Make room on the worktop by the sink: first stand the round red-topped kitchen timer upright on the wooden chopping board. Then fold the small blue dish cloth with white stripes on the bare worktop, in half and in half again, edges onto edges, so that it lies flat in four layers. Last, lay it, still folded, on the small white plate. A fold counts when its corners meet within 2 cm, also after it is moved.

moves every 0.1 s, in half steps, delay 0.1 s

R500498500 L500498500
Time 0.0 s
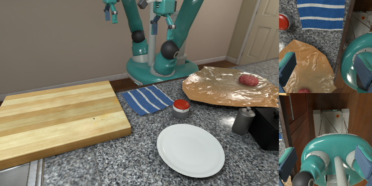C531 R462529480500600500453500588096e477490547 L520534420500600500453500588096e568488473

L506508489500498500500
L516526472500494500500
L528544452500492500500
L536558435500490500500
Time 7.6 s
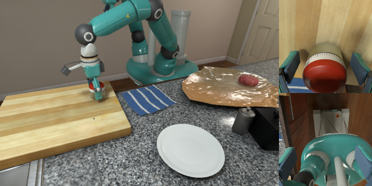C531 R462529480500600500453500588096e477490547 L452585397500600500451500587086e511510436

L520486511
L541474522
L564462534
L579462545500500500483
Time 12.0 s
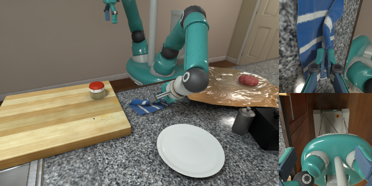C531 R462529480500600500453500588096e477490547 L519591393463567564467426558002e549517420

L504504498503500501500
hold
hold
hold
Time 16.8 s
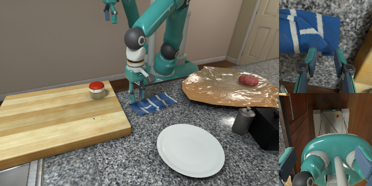C531 R462529480500600500453500588096e477490547 L498588394503600502415503448031e539498440

L554536517497492503500
L535534512499494503491
L514518503
L498504496500498500488
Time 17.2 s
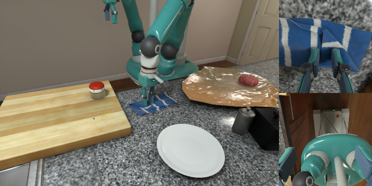C531 R462529480500600500453500588096e477490547 L508596397500600501418500443018e545496443

L491498495
L492496497499500498494
L494498496
L496498495
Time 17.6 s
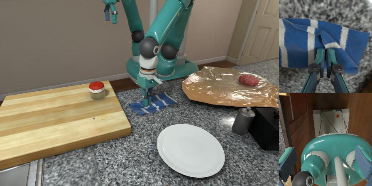C531 R462529480500600500453500588096e477490547 L507596396500600500418500442002e544497441

L497498499500500500495
hold
hold
hold
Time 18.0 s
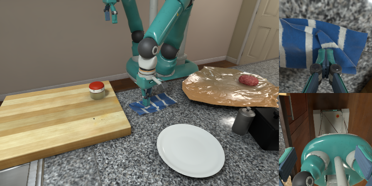C531 R462529480500600500453500588096e477490547 L506596396501600500418501442000e543497441

L501480502502490499525
L500466504503480497500
L500474504501484497500
L499490503
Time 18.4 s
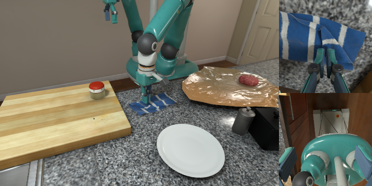C531 R462529480500600500453500588096e477490547 L506592396502600501424502435009e544496442

hold
hold
hold
hold
L502518499
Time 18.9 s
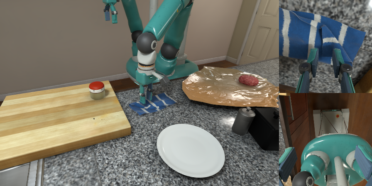C531 R462529480500600500453500588096e477490547 L506592396502600501424502435025e544496443

L502532499500500500494
L499524498
L496506495500500500487
L494498496
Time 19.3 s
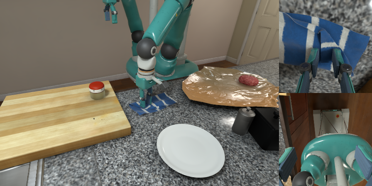C531 R462529480500600500453500588096e477490547 L506597396502600501424502435021e543497441

L494500496502500499492
L496500495
L497498497500500500495
L497498497
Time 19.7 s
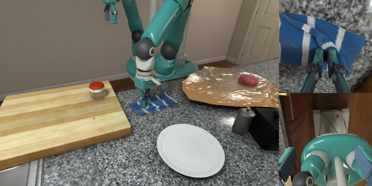C531 R462529480500600500453500588096e477490547 L504597395502600502424503435006e542498439

L497498497
hold
hold
hold
L501492497505486496500
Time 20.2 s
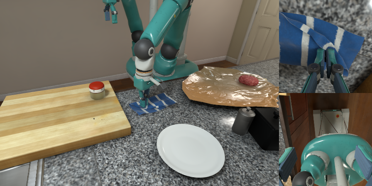C531 R462529480500600500453500588096e477490547 L504597394502600502424503435002e541498439

L498484496508474493500
L497482493509470490500
L497482493511468489500
L499480492513468490500
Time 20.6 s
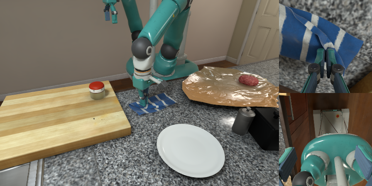C531 R462529480500600500453500588096e477490547 L504594393506600507436510424002e539500437

L498482490516470491500
L497484486516470491500
L498486484514470492500
L498490486515470494500
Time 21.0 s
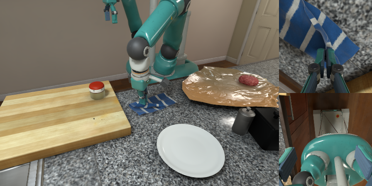C531 R462529480500600500453500588096e477490547 L503591391510597521457523413002e535504432

L497494486516470496500
L498496486516470496500
L498498484517472495500
L498502484518472497500
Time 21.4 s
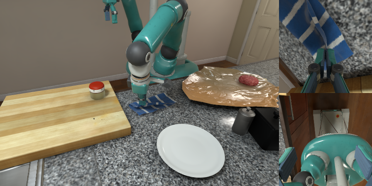C531 R462529480500600500453500588096e477490547 L502589387507594534479535409002e533511426

L498506486516470498500
L501508487517470499500
L502510488515470500500
L501512491515470500500
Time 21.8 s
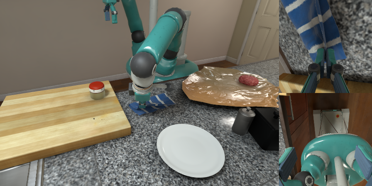C531 R462529480500600500453500588096e477490547 L502591384500588547500547412002e531520419

L500512494516470502500
L502512495517470504500
L502510495517472504500
L501506497510482503500
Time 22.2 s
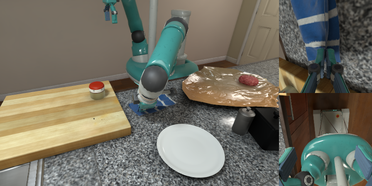C531 R462529480500600500453500588096e477490547 L502594382486581556519558421002e533527415

hold
hold
hold
L504492494500500500517
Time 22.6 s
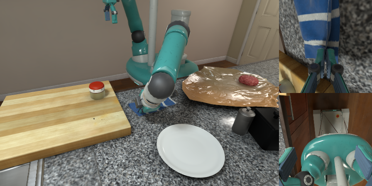C531 R462529480500600500453500588096e477490547 L502595382481579559525562425002e535529413

L505488491
L504492494
hold
hold
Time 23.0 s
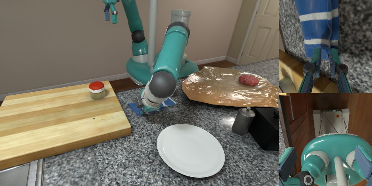C531 R462529480500600500453500588096e477490547 L502594381481579559525562425019e535530413

hold
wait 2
L498496501486508497503
L496494500472512494505
L494490502467514494500
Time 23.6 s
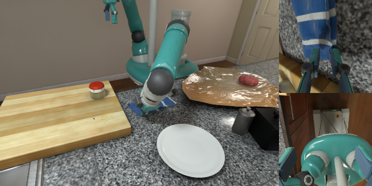C531 R462529479500600500453500588096e477490547 L502594380484583553523556420020e534528414

L496492502467514494508
L496494500467514494500
L494496500467514494500
L494496502469514493500
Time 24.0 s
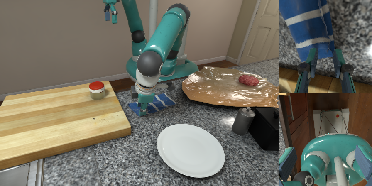C531 R462529480500600500453500588096e477490547 L501593380493594532516533407028e535516422

L496500502469512493500
L498508501468510496500
L498512501469510498503
L500510496478508498500
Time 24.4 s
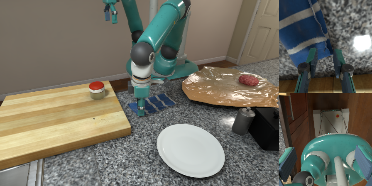C531 R462529480500600500453500588096e477490547 L500594381499600509508509401028e536507429

L501504487487504499503
L501502480
L501498480
L502490480500504500500
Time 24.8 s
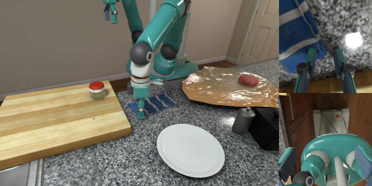C531 R462529480500600500453500588096e477490547 L500596378500600500505500400031e536505431

L503482481500508500500
L501472487500514500500
L501468491500518500500
L500476496500512500500
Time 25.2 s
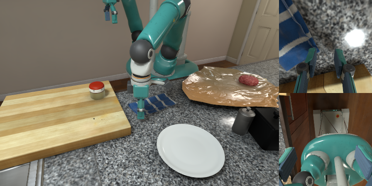C531 R462529480500600500453500588096e477490547 L500592374500600500497500400031e536506430

L500490500500504500500
hold
hold
L497496510500516500500
L493492520502532499500
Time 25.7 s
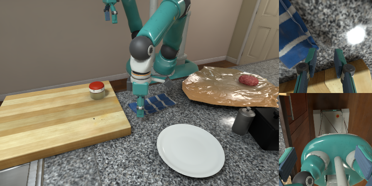C531 R462529480500600500453500588096e477490547 L500590374500600500491500400031e536506431

L491490525502536499500
L491492525502536499500
L491492525502538499500
L491490525502538499500
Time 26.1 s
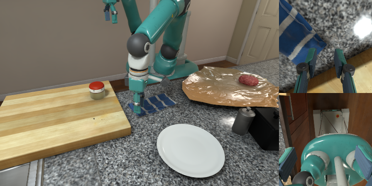C531 R462529480500600500453500588096e477490547 L498588378501600501468501405031e536504433

L490490523502536499500
L491492525502536499500
L491492525502536499500
L490490523504536498500
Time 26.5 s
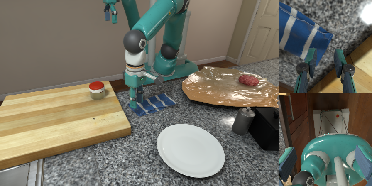C531 R462529480500600500453500588096e477490547 L496587384502600502442503419031e536502435

L490490523504536498500
L492492523502536499500
L492492523502536499500
L492492523502532499500
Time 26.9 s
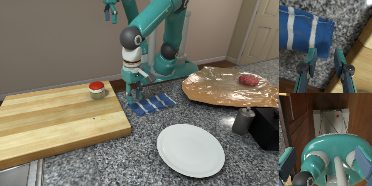C531 R462529480500600500453500588096e477490547 L493585390504600503419505441031e535500438

L495494513500518500500
hold
hold
L498516501500502500500
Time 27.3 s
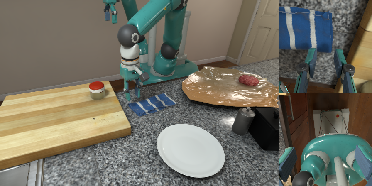C531 R462529480500600500453500588096e477490547 L492585392505600502413505451031e536499439

L496534502500504500500
L496546500502504499500
L496546500500504500500
L498536501
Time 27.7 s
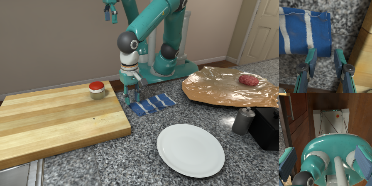C531 R462529480500600500453500588096e477490547 L491592392505600503412506453031e534501436

L501522502500500500490
L506510504
L510504504500500500479
L513504505
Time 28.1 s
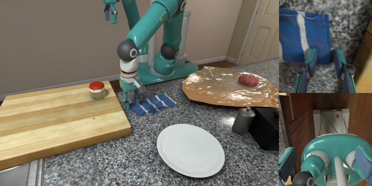C531 R462529480500600500453500588096e477490547 L491597392505600502412505454030e532503435

L514504507502500499490
L511504506500500500495
L510504504500500500495
L508504503500500500494
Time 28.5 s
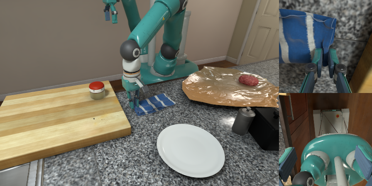C531 R462529480500600500453500588096e477490547 L493597393504600502411505454011e534502436

hold
hold
hold
L510478504497500508500
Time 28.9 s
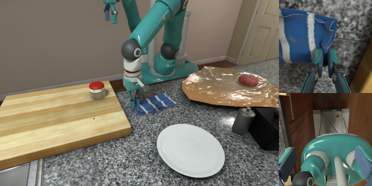C531 R462529480500600500453500588096e477490547 L494597393504600502411505454008e535501436

L519450509492500516500
L530426516488500524500
L541418522487500527500
L556428527487500527500
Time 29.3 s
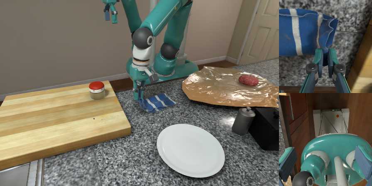C531 R462529480500600500453500588096e477490547 L499586396491599495412489454008e544495444

L568446533487500527500
L573472535487504527500
L572498533489508526500
L564516524491512525500
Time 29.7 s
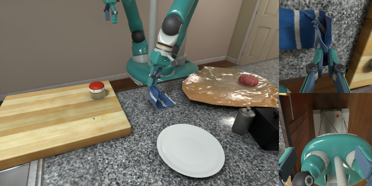C531 R462529480500600500453500588096e476490547 L514577403470594486416466458008e559487466

L553524517490516523500
L545526514489518522500
L542526513491518521500
L529518508493512516500
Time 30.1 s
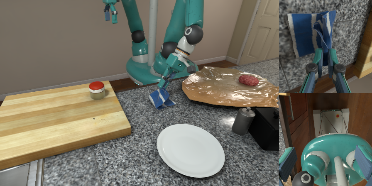C531 R462529480500600500453500588096e477490547 L527583408449585484420447472008e557486471

L513506501496506506500
hold
hold
hold
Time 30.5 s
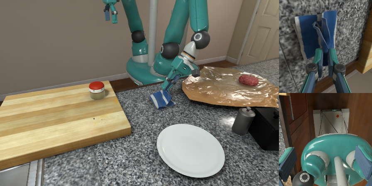C531 R462529480500600500453500588096e477490547 L528584408447583484421444475008e556486469

hold
hold
L508514510496494510500
L518530517492488523500
L519534514491486525500
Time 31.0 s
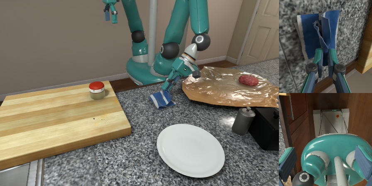C531 R462529480500600500453500588096e477490547 L529587410443580480425439474008e556486469

L514532507493488520500
L508518503496492510500
L503504501
hold
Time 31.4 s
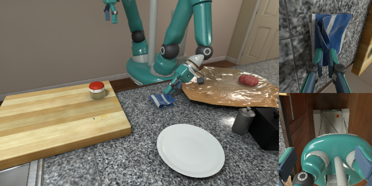C531 R462529480500600500453500588096e477490547 L532592411435571472435429471008e558489461

hold
hold
L508496503
L514496507
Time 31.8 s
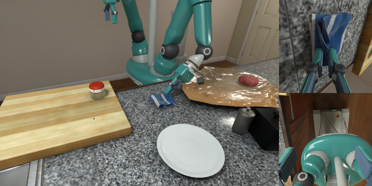C531 R462529480500600500453500588096e477490547 L532592411435571472435430471008e558488461

hold
L503498501
hold
hold
L500498500500500500514
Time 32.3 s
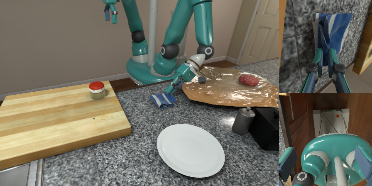C531 R462529480500600500453500588096e477490547 L534592412435571472435430471008e558488461

hold
hold
hold
hold
hold
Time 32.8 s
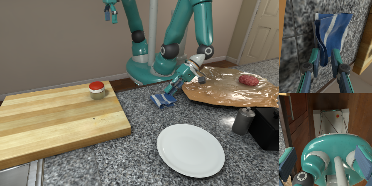C531 R462529480500600500453500588096e477490547 L534592412435571472435430471022e558488461

hold
hold
L514480507504500490500
L527462513511498478500
L526452511514498471500
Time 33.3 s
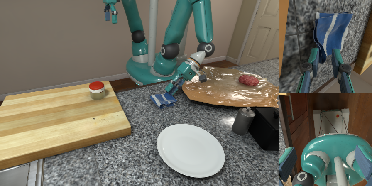C531 R462529479500600500453500588096e477490547 L536590413439575474431434469022e556487464

L516452502517498467504
L492468486517496467500
L467486472515496468507
L451494466515496468500
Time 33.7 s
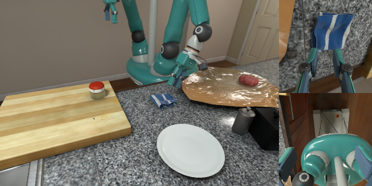C531 R462529480500600500453500588096e477490547 L536582412460590483419457461028e554484478

L449496465516496470504
L447498466515496468500
L447498466515496468503
L451498466512496471500
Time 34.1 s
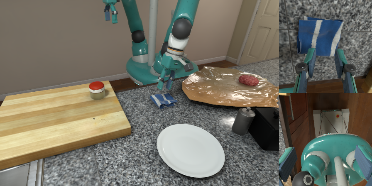C531 R462529480500600500453500588096e477490547 L524581404484598493412483456035e559487467

L460498471511496474500
L475498482508496484500
L491498493502498495500
hold
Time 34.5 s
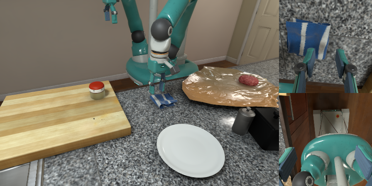C531 R462529480500600500453500588096e477490547 L517581398500600501412501453036e552491453

hold
L502516504500504500500
L500538504500508500500
L500554504500510500500
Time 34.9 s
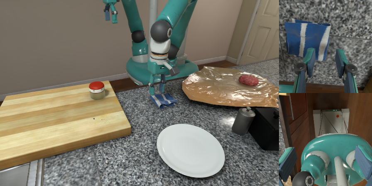C531 R462529480500600500453500588096e477490547 L517584399500600500411500455036e552491452

L500560504500512500500
L501548502
L501530502500502500488
L506514504
